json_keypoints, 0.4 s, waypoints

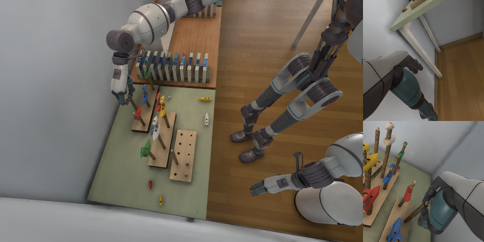R 776 -141 944, 2 6 -100, 57 82 7, 2, tips 24 40 133, 27 70 135, 9 55 79. L 249 382 652, 0 0 -100, -100 0 0, 119, tips 21 14 152, 30 -130 154, 6 -130 154. Base. Camera 621 402 1627, -6 -46 -89, -96 28 -8
{"right": {"points": [773.6, -148.6, 1064.1, 770.2, -149.8, 943.7, 782.7, -132.1, 945.1], "thumb": [23.7, 40.3, 132.9], "index": [27.2, 69.8, 135.1], "middle": [8.8, 55.0, 79.4]}, "left": {"points": [249.3, 382.3, 772.4, 179.8, 382.2, 652.4, 318.8, 382.2, 652.4], "thumb": [21.4, 13.6, 151.9], "index": [29.9, -129.6, 153.6], "middle": [5.8, -130.2, 154.5]}, "base": [0.0, 0.0, 0.000]}

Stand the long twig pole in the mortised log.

{"right": {"points": [774.6, -149.4, 1053.4, 771.3, -149.4, 933.1, 782.8, -133.1, 934.4], "thumb": [25.7, 47.3, 130.9], "index": [28.6, 63.6, 132.5], "middle": [8.8, 56.0, 78.4]}, "left": {"thumb": [21.4, 13.5, 151.9], "index": [30.0, -129.5, 153.6], "middle": [5.8, -130.1, 154.5]}, "base": [-0.1, -0.1, 0.000]}
